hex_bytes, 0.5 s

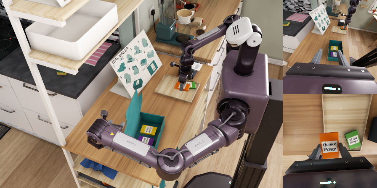R 204 1266 1360, -7 100 3, 37 0 93, 58. L -162 1026 863, 25 53 81, 96 -1 -29, 50. Base. Camera 1374, -3 70 72, 100 5 0

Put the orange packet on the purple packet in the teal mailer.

97022B7B57FF7FB7857E67F27E88008008008008B6800800800
